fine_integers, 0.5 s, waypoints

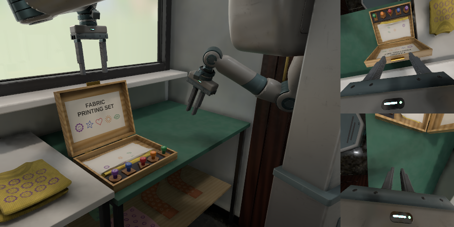R 513 -68 149, 33 10 -94, 89 29 34, 22. L 637 319 330, -12 -2 -99, -26 97 1, 82. Base. Camera -350 562 502, 81 -49 -33, -51 -86 3
51254,-6826,14867,17131,23472,4116,2198,63657,31925,33001,3965,-29969,130,8248,0,0,0

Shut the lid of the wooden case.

51235,-6831,14880,17133,23475,4124,2198,64753,32239,32642,4716,-29766,275,8248,-13,3,-1
